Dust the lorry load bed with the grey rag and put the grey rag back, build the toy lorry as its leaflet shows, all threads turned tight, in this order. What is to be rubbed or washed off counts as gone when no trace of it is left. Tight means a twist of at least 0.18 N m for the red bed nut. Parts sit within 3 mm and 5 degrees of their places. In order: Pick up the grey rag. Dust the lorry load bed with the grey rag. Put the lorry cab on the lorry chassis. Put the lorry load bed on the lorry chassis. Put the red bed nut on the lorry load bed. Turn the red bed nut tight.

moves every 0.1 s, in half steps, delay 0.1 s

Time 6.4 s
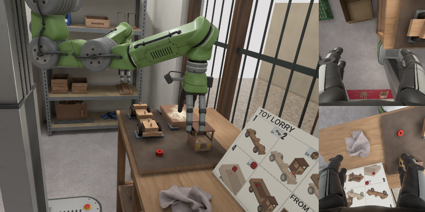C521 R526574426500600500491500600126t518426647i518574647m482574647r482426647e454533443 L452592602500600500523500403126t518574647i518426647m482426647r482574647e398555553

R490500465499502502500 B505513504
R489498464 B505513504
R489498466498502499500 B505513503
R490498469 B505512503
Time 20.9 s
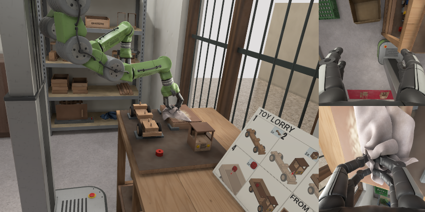C521 R524620560534594510410535475000t518490644i518505641m482506642r482492643e447559501 L450592626500600500527500404126t518574647i518426647m482426647r482574647e398555576

R483514440
R517512442
R537512452
R565512479
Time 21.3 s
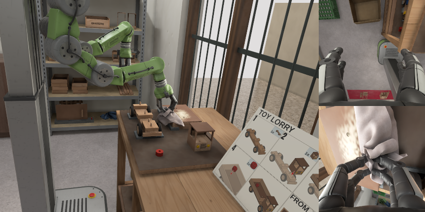C521 R519620551533594510410535475000t518490644i518505641m482507642r482492643e440562494 L450592627500600500527500404126t518574647i518426647m482426647r482574647e398555576

R590514506
R607514521
R609514525e595448552
R595512509
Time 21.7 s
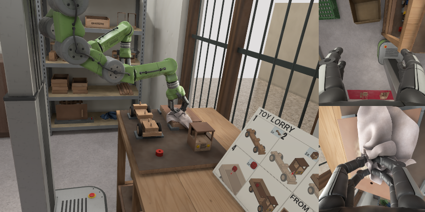C521 R536620551533594510409534475000t518490644i518505641m482507642r482492643e453557500 L449592626500600500527500404126t518574647i518426647m482426647r482574647e398555576

R573512489
R543512461
R514514443
R467514442
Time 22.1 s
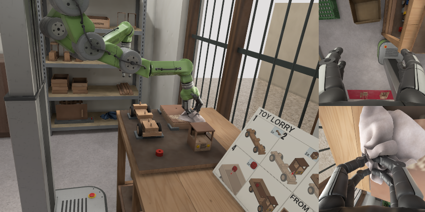C521 R552620551532594510409534475000t518490644i518505641m482507642r482492643e467549505 L450592627500600500527500404126t518574647i518426647m482426647r482574647e398555576

R424514451
R396514459
R388512464
R394514463
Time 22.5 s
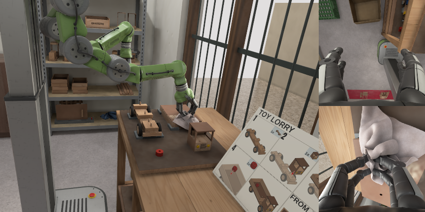C521 R541620542534594510410535475000t518490644i518505641m482506642r482492643e453557496 L450592626500600500527500404126t518574647i518426647m482426647r482574647e398555576

R409514461r500540470
R449514452
R491512445
R538512462
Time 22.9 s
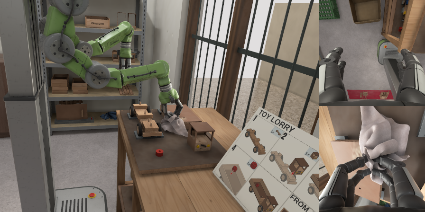C521 R524620534534594510410535475000t518490644i518505641m482506642r482492643e437562487 L450592627500600500527500404126t518574647i518426647m482426647r482574647e398555576

R572514490
R596514512
R606514523
R603512524
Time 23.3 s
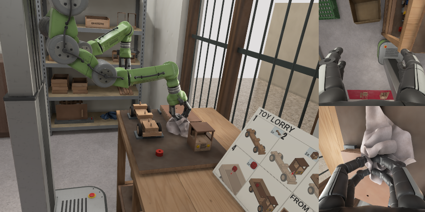C521 R536620532533594510410534475000t518490644i518505641m482506642r482492643e448560490 L449592626500600500527500404126t518574647i518426647m482426647r482574647e398555576

R591512521
R558500512
R523484500
R490458486
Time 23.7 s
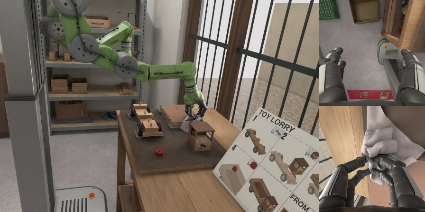C521 R555620537532594510409533475000t518490644i518505641m482507642r482492643e465552497 L450592627500600500527500404126t518574647i518426647m482426647r482574647e398555576

R465434476t500530480m500462471
R447422465
R439416458
R435422448
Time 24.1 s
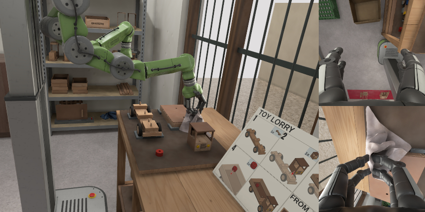C521 R549609532533594510410534475000t518490644i518505641m482507643r482492643e458553494 L450592626500600500527500404126t518574647i518426647m482426647r482574647e398555575

R432434439
R429452428
R429464421
R428472415
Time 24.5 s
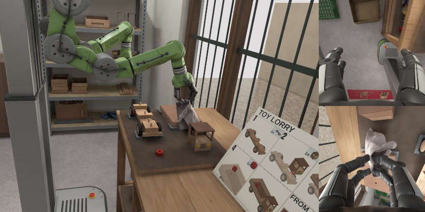C521 R535595520534594510410535475000t518490644i518505641m482507643r482492643e445554486 L450592626500600500527500404126t518574647i518426647m482426647r482574647e398555576

R431478418
R441484431
R458488450e457492483
R477494472e476492493
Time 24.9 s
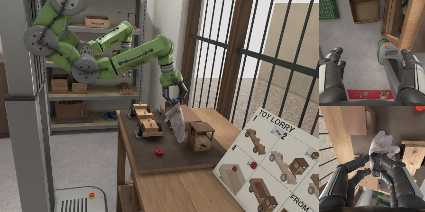C521 R521590504534594510410535475000t518490644i518505641m482507643r482492643e430555478 L450592626500600500527500404126t518574647i518426647m482426647r482574647e398555576

Re492496498
R497500498
hold
hold
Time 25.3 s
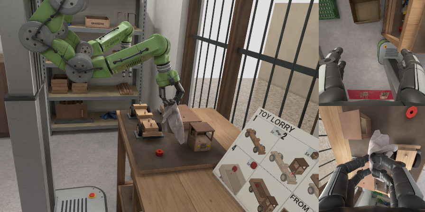C521 R519589501533594509409534475000t518490644i518505641m482507643r482492643e427554477 L450592626500600500527500404126t518574647i518426647m482426647r482574647e398555576

hold
R498498499
hold
hold
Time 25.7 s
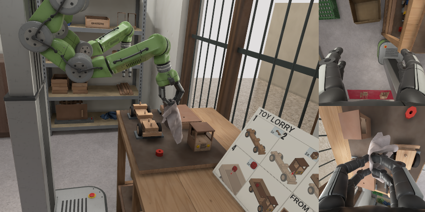C521 R518589500533594509409534475000t518490644i518505641m482507643r482492643e427554477 L450592626500600500527500404126t518574647i518426647m482426647r482574647e398555576

hold
hold
hold
hold
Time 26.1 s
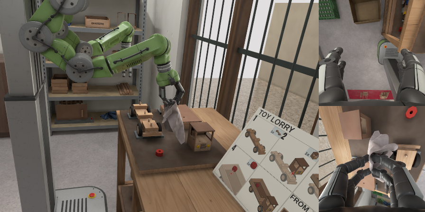C521 R519589501533594509409534475000t518490644i518505641m482507643r482492643e427554477 L450592626500600500527500404126t518574647i518426647m482426647r482574647e398555576

hold
hold
hold
hold
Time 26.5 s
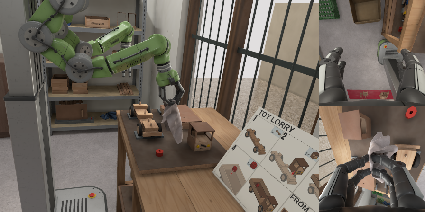C521 R519589501533594509409534475000t518490644i518505641m482507643r482492643e427554477 L450592626500600500527500404126t518574647i518426647m482426647r482574647e398555576

hold
hold
hold
hold
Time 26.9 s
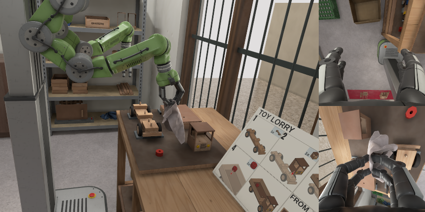C521 R519589501533594509409534475000t518490644i518505641m482507643r482492643e427554477 L450592626500600500527500404126t518574647i518426647m482426647r482574647e398555576

hold
hold
hold
hold
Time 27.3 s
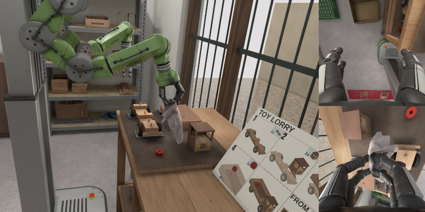C521 R519589501533594509409534475000t518490644i518505641m482507643r482492643e427554477 L450592626500600500527500404126t518574647i518426647m482426647r482574647e398555576

hold
hold
hold
hold
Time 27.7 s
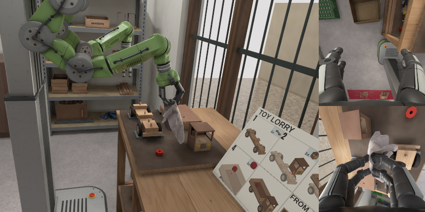C521 R519589501533594509409534475000t518490644i518505641m482507643r482492643e427554477 L450592626500600500527500404126t518574647i518426647m482426647r482574647e398555576

hold
hold
hold
hold
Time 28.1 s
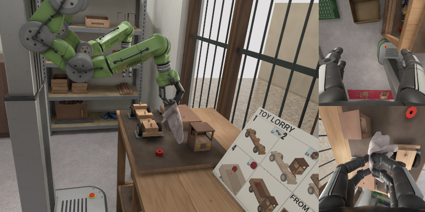C521 R519589501533594509409534475000t518490644i518505641m482507643r482492643e427554477 L450592626500600500527500404126t518574647i518426647m482426647r482574647e398555576

hold
hold
hold
hold
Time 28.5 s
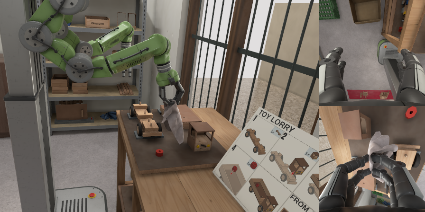C521 R519589501533594509409534475000t518490644i518505641m482507643r482492643e427554477 L450592626500600500527500404126t518574647i518426647m482426647r482574647e398555576

hold
hold
hold
hold
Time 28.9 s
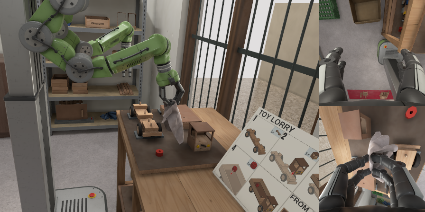C521 R519589501533594509409534475000t518490644i518505641m482507643r482492643e427554477 L450592626500600500527500404126t518574647i518426647m482426647r482574647e398555576

hold
hold
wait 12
R501502472499500502500
R504508444499500506500
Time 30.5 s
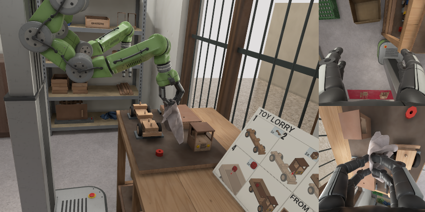C521 R519589501533594509409534475000t518490644i518505641m482507643r482492643e427554477 L450592626500600500527500404126t518574647i518426647m482426647r482574647e398555576

R508512415498502508500
R511512399496502510500
R510514389497500512500
R510514389496500514500
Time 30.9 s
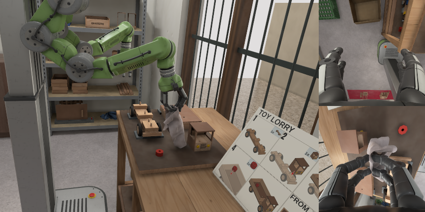C521 R520592485527596508408528475000t518490644i518505641m482507643r482492643e429553476 L450592626500600500527500404126t518574647i518426647m482426647r482574647e398555576

R510514389494500513500
R512514390494500513500
R512514390495500511500
R509514390495500511500
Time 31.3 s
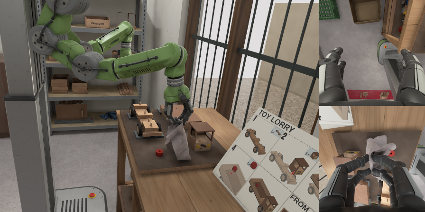C521 R523595461518598506405518474000t518490644i518505641m482507643r482492643e438550472 L450592626500600500527500404126t518574647i518426647m482426647r482574647e398555576

R510514389493500512500
R510514389493502512500
R511514391495502511500
R511518391495500511500
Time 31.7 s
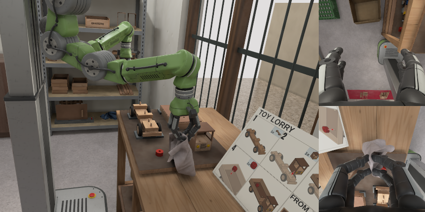C521 R525599438509600503404509473000t518490644i518505641m482507643r482492643e449547464 L450592626500600500527500404126t518574647i518426647m482426647r482574647e398555576

R512530397495500509500
R509548405495500509500
R508570423
R504586439
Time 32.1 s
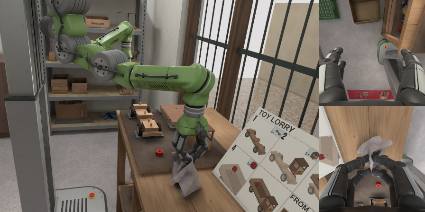C521 R527606416500600502404501473000t518490644i518505641m482507643r482492643e460543453 L450592626500600500527500404126t518574647i518426647m482426647r482574647e398555576

R503590457i500464473
R502584471497500498500t500529481i500465474m500462471r500539471
R499572486t500516490i500479487m500476485r500525484
R499556497t500488501i500512503m500509501r500492501
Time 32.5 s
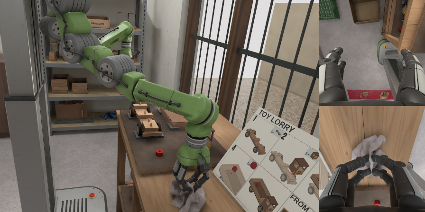C521 R528624405499600501404499473000t518490644i518505641m482507643r482492643e465546446 L450592626500600500527500404126t518574647i518426647m482426647r482574647e398555576

R501530503t500467503i500537506m500535504r500466504
Rt500463502i500544505m500541503r500460503
Rt500473501
Rt500490500i500515500m500515500r500485500
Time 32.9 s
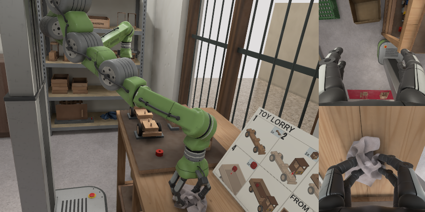C521 R529631404500600500404500473063t518459647i518538647m482538647r482462647e466548445 L450592626500600500527500404126t518574647i518426647m482426647r482574647e398555576

Ri500503500m500503500r500496500
Rt500501500
Rr500501500
Lt500501500i500499500m500499500r500501500
Lt500508496i500492496m500492496r500508496
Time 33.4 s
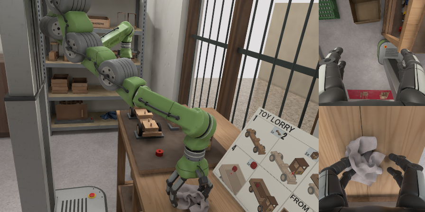C521 R529631404500600500404500473075t518455646i518546647m482546647r482454647e466548445 L450592626500600500527500404126t518574647i518426647m482426647r482574647e398555576

Lt500517489i500482490m500482490r500518490
Lt500524483i500476484m500476484r500524484
Lt500519484i500479485m500479485r500521485
Lt500511490
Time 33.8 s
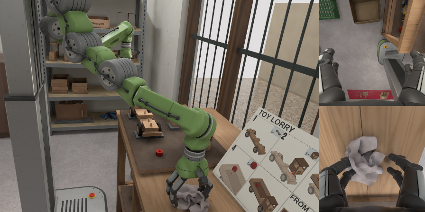C521 R529631404500600500404500473075t518455646i518546647m482546647r482454647e466548445 L450592626500600500527500404126t518594634i518407636m482407636r482593636e398555576

hold
Li500497498m500497498r500503498
hold
R497488501t500495500i500505500m500505500r500495500 L504500498500504500500t500495504i500505503m500505503r500495503
R497466501t500489500i500511500m500511500r500490500 L514500490500512500500i500506504m500506504r500494504
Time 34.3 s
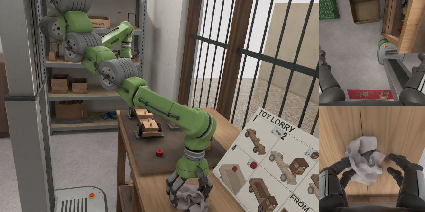C521 R529631404500600500404500473075t518455646i518546647m482546647r482454647e466548445 L450592626500600500527500404126t518601627i518398629m482398629r482602629e398555576

R498440503t500485500i500514500m500514500r500486500 L527502479500522500500t500495504
R500416504t500489500e495494504 L538504472500532500500t500495504i500507505m500507505r500493505e509490501
R501404514e498500503 L544504466498536499500t500499501i500501501m500501501r500499501e511484502
R503404530e499502506 L548504464498538499500t500497502i500506504m500506504r500494504e513484501
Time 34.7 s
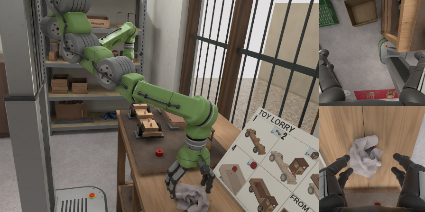C521 R529620404500600500404500473101t518441647i518558647m482558647r482442647e464547446 L456592622499600500512501401126t518595632i518404633m482404633r482596633e399554576

R506416551e501502510 L548504464499538497500t500501499i500498498m500498498r500502498e517490503
R509434574 L549502467499538497500
R512456592 L549502467498538499500
R515474601 L547504466500538500500i500499499m500499499r500501499
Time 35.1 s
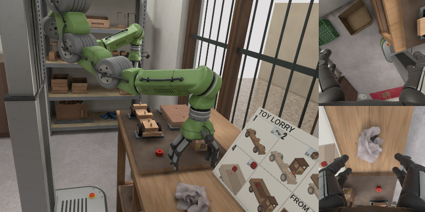C521 R530603414501600499404501473104t518439647i518560647m482560647r482440647e463548452 L467593614500600500484500401126t518594632i518406634m482406634r482594634e403552577

R516484604 L548504464499538497500
R516490604 L548504464499538497500
R515492601 L548502464498538499500
R517492602 L548502464498538499500
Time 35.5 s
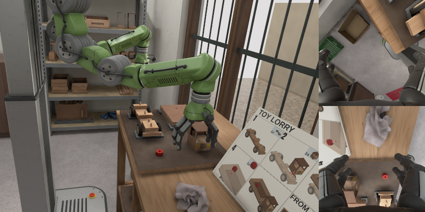C521 R534599435500600499404500473104t518439647i518560647m482560647r482440647e462549461 L477594607500600500457500410126t518595632i518405633m482405633r482595633e409552578

R520494601 L548502464498538499500
R524496602 L548504464499538497500
R528498599 L548504464499538497500
R529500598 L548502464500538500500e542508497
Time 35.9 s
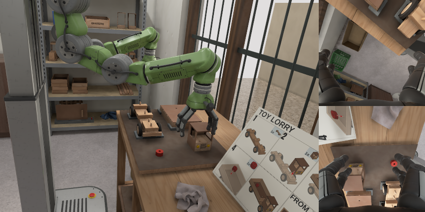C521 R539598457500600499404500473104t518439647i518560647m482560647r482440647e464549469 L488595599499600500433500426126t518595632i518405633m482405633r482595633e417552578

R531502594 L548502464500538500500
R532504593 L548502464498538499500
R531502580 L553504460499536497500
R522502563 L559512454499536497500
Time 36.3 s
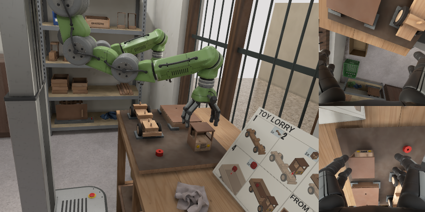C521 R546599477499600499404499473104t518439647i518560647m482560647r482440647e470549476 L499596591499600500415499447126t518595632i518405633m482405633r482595633e426553577

R514500539 L568522448499534497500
R506500518 L575532443499526497500
L576542441501518498500
L575548443
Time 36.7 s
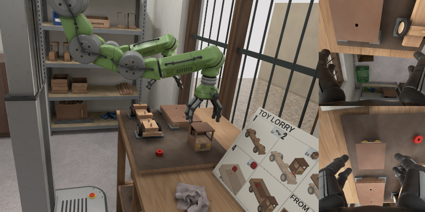C521 R550599487500600500404499473104t518439647i518560647m482560647r482440647e473548480 L514601580499600500405499469126t518595632i518405633m482405633r482595633e438552574

L565546451499504497500
L549536462
L531522477
L512510491
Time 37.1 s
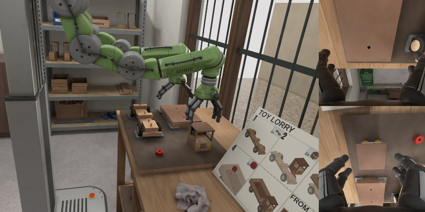C521 R550600486500600500404500473104t518439647i518560647m482560647r482440647e473548480 L528610570498600500403498474126t518595632i518405633m482405633r482595633e451548570

hold
hold
hold
L497498501
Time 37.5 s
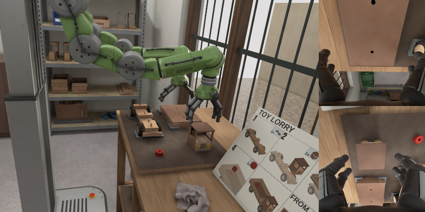C521 R550599486500600500404500473104t518439647i518560647m482560647r482440647e473548480 L530612569500600500404500474126t518595632i518405633m482405633r482595633e453548570

hold
hold
L494498501
hold
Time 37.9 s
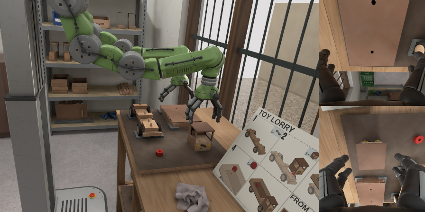C521 R550600486500600500404500473104t518439647i518560647m482560647r482440647e473548480 L530612569500600500404500473126t518595632i518405633m482405633r482595633e452548570

hold
hold
R497518501 L499520502
R499538502 L499542502
